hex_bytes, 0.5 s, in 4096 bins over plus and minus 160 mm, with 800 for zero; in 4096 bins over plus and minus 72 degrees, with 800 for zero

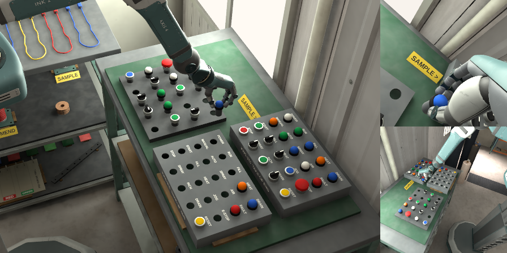R 113 1146 1201, 0 100 0, 94 0 33, 22, tips 15 28 125, 21 64 125, 4 65 126. Camera 1276, 2 72 69, 100 -2 0

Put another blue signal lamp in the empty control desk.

2817157FC7FD807923EE4800800800800800800800800800
